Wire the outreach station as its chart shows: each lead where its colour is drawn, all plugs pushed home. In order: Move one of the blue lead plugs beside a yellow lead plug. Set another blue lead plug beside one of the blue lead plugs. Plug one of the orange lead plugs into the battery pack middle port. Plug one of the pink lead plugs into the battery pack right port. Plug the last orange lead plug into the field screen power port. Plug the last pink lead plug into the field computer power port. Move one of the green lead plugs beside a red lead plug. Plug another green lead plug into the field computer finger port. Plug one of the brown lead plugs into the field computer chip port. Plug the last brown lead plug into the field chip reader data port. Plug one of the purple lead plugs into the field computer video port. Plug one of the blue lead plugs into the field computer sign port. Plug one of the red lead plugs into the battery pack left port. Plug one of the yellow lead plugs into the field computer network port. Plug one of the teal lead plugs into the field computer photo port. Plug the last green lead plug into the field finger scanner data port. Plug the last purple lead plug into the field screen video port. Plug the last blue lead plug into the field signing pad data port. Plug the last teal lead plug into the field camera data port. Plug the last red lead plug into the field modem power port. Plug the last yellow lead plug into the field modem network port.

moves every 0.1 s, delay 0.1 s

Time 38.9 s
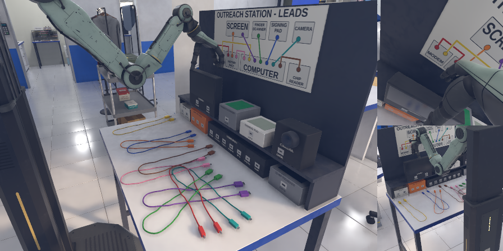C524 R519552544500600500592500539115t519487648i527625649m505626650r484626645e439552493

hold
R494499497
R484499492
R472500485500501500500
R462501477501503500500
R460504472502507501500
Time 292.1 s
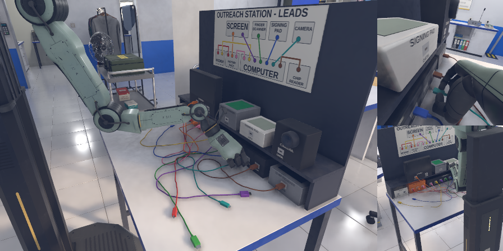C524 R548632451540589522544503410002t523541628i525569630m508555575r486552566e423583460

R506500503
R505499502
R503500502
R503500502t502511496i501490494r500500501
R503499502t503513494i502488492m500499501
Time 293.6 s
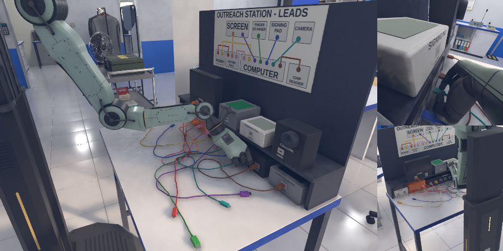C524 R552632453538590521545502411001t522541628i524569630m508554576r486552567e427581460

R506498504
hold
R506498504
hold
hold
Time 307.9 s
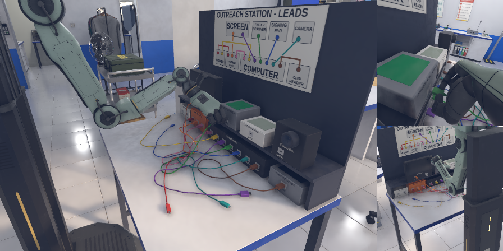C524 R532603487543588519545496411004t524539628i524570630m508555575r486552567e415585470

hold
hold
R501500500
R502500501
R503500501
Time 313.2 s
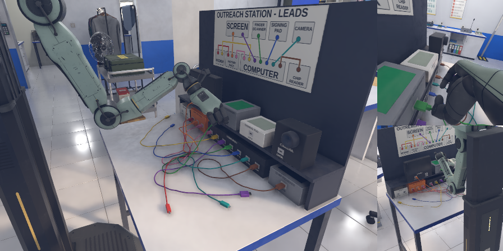C524 R531598473543589516537499407010t522536629i523577631m508552590r486548579e417585468

R499518450500509500500
R500520451499509500500
R501520451499508500500
R502522451499508500500
R504525453499509500500
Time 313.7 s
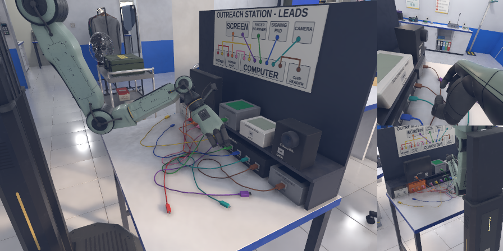C524 R531608445544589510522500402010t522536629i523578631m508552590r486548579e414586461

R506528455499509499500
R509531458499508499500
R511533461500507500500
R511529466500507500500
R508523475499506499500
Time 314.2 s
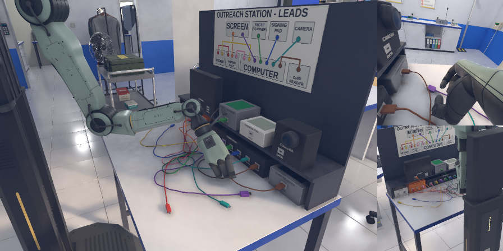C524 R534623422545589504508500400010t522536629i523578631m508552590r486548579e418585455

R505514485
R502505495
hold
hold
hold
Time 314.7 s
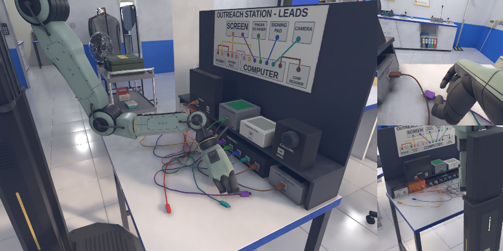C524 R537631412546589501502500400010t522536629i523578631m508552590r486548579e421584453

R503504500500498500500t500497500i500503500
R505507500500495500500
R505509499500494500500t500497500
R505510499500493500500
R506513500500495500500
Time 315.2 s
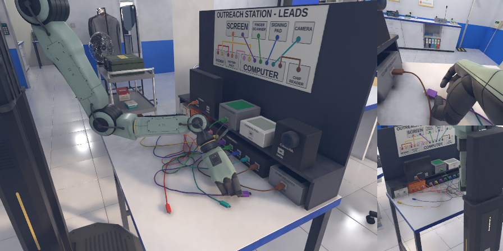C524 R539634412545589503508500400014t522533629i523580631m508552590r486548579e422583453

R506514500500498500500
R507510501500499500500
R508505501
R506503500
R503503500
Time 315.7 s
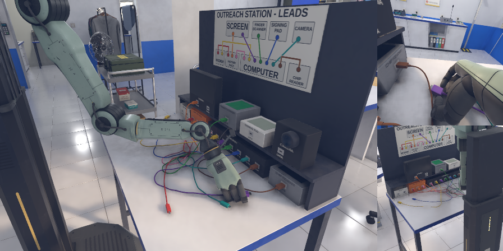C524 R543640413545589506513500401015t522533629i523580631m508552590r486549579e425582452

hold
hold
Rt500501501i500498500
R500501500t500505500i500495500
hold
Rt500504500i501495500
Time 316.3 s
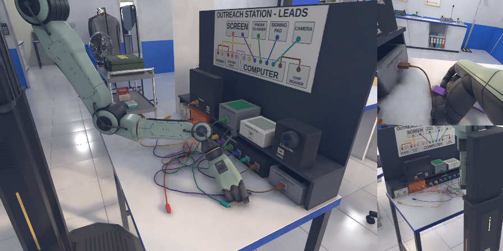C524 R544640413545589506513500401014t522533628i523579630m508552590r486548579e426582452

Ri501495500
R499501500t500497500i500499500
R495500499t500506497i501491496m500500498r500500499
R491500499t501516493i503483491m500499496r500500496
R490499499t501518492i503483490
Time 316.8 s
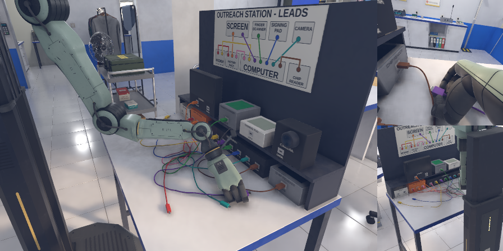C524 R543640412545589506513500401008t523536628i524573630m508552589r486549579e425582452

R490496499t501513495i502487494m500500496r500500496
R491489499t501510496i502489495m500500496r500500497
R492481500m500500496r500500497
R485473504500498499500m500500496r500501497
R476468510501496498500t501512495i502487493m500500496r500501497
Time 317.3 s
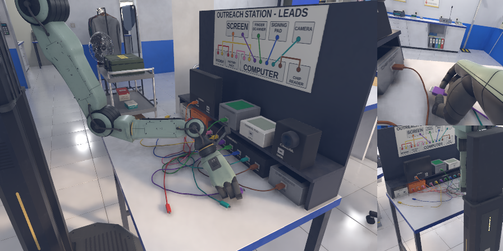C524 R538637412545589506513500401005t522538628i524573631m508552583r487549574e419584452

R471467517501496497500t501511495i502488494m500500496r500501497
R471468524500496497500t502513494i503486492m500501497r500501497
R472474531500496498500t502516493i503484491m500501498
R473480536501495498500t502518492i504482490m500502498r500501498
R474485540501495499500t502520490i504480488r500501499
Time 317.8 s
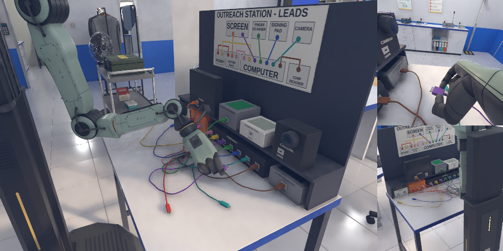C524 R523618423549587509520499402006t522538628i524573631m508553577r486550569e401589456

R475488543501496499500t503522488i503478486r500501499
R475490543501496499500
R475490543501495499500t505522488i502476485
R475490544501495499500t505523488i504476485
R475490544501495499500
